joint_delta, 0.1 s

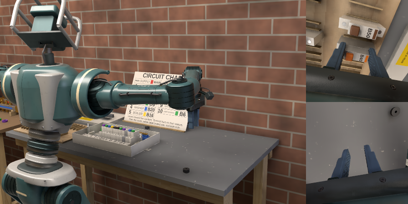R joints 117 83 -113 109 -86 93 -65, 381 -427 144, 0 0 -100, -100 0 0, 30. L joints 95 73 -104 101 -90 81 -63, 427 402 62, -1 0 -100, 100 -2 -1, 44. Torso joints 410. Base. Camera -846 -1101 569, 79 57 -23, 57 -82 -3

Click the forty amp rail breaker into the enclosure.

R500500500500500500500500 L508502506503504512500491
